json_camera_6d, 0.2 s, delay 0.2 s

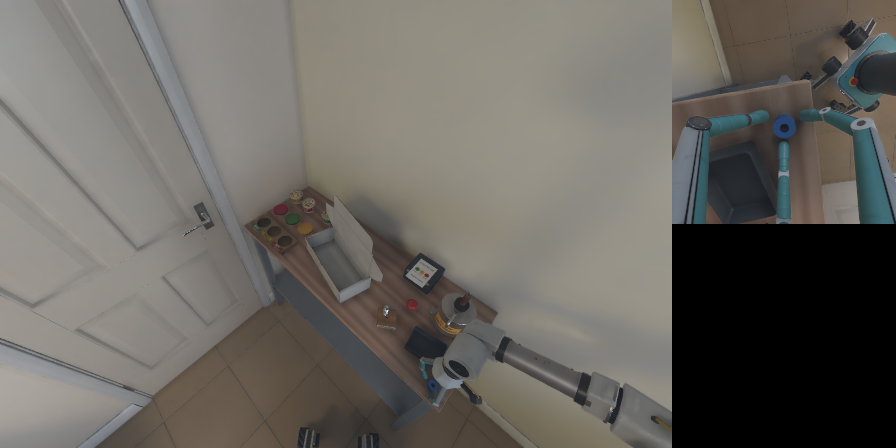R 309 513 834, 0 68 73, -99 8 -6, 46, tips 0 -30 199, 26 15 200, -26 14 199. Base. Camera 975, -1 -68 -73
{"arm": {"position": [0.309, 0.513, 0.834], "rotation": [0.100, 0.729, -0.678, -0.995, 0.076, -0.065], "gripper": 0.046, "thumb": [0.000, -0.030, 0.199], "index": [0.026, 0.015, 0.200], "middle": [-0.026, 0.014, 0.199]}, "base": [0.000, 0.000, 0.000]}

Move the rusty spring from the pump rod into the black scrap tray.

{"arm": {"position": [0.313, 0.463, 0.793], "rotation": [0.100, 0.729, -0.678, -0.995, 0.076, -0.065], "gripper": 0.032, "thumb": [0.000, -0.023, 0.199], "index": [0.017, 0.010, 0.199], "middle": [-0.018, 0.011, 0.198]}, "base": [0.000, 0.000, 0.000]}
